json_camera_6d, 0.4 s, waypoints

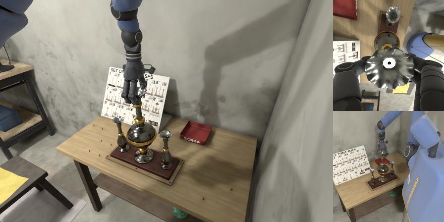R -127 -46 819, 0 86 50, -34 47 -81, 22, tips 0 -23 158, 15 21 159, -15 21 159. Base. Camera 1493, -2 -84 -54
{"arm": {"position": [-0.127, -0.046, 0.819], "rotation": [0.942, 0.170, -0.289, -0.336, 0.474, -0.814], "gripper": 0.022, "thumb": [0.000, -0.023, 0.158], "index": [0.015, 0.021, 0.159], "middle": [-0.015, 0.021, 0.159]}, "base": [0.000, 0.000, 0.000]}

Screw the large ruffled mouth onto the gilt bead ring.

{"arm": {"position": [-0.126, -0.046, 0.819], "rotation": [0.414, 0.491, -0.766, -0.910, 0.197, -0.366], "gripper": 0.006, "thumb": [0.000, -0.018, 0.157], "index": [0.015, 0.014, 0.156], "middle": [-0.015, 0.015, 0.157]}, "base": [0.000, 0.000, 0.001]}
